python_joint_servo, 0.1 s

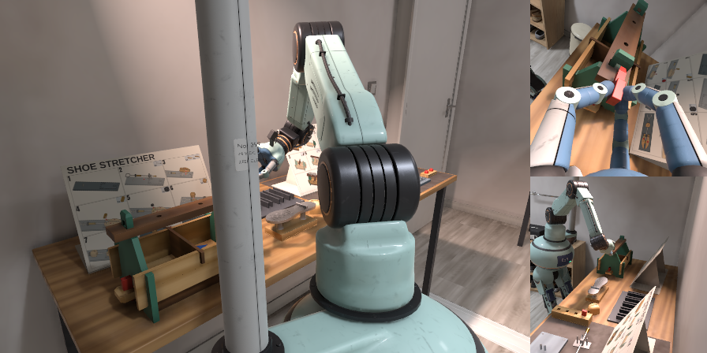R joints 19 44 86 45 96 -58, 448 27 222, -33 84 -43, 93 36 -1, 6, tips 0 -15 146, 5 7 143, -5 7 143. Torso joints 299. Base. Camera -395 312 510, 88 -36 -30, -38 -92 -1
arm.servo_j([0.323, 0.777, 1.503, 0.789, 1.671, -1.016])
arm.gripper.move(0.006)
arm.move_thumb(0.000, -0.015, 0.146)
arm.move_index(0.005, 0.007, 0.143)
arm.move_middle(-0.005, 0.007, 0.143)
torso.move(0.299)
base.move(0.000, 0.000, 0.000)

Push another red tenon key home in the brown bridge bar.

arm.servo_j([0.318, 0.780, 1.514, 0.784, 1.650, -1.018])
arm.gripper.move(0.016)
arm.move_thumb(0.000, 0.010, 0.130)
arm.move_index(-0.016, -0.009, 0.124)
arm.move_middle(0.016, -0.010, 0.124)
